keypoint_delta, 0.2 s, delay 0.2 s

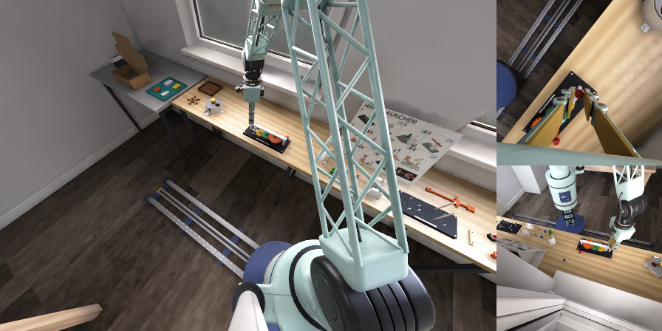R 20 705 791, 0 100 0, 4 0 100, 23. Base. Camera 804, 0 84 54, 100 0 0

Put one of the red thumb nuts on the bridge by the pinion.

R499501500489500527512500473 B500500500
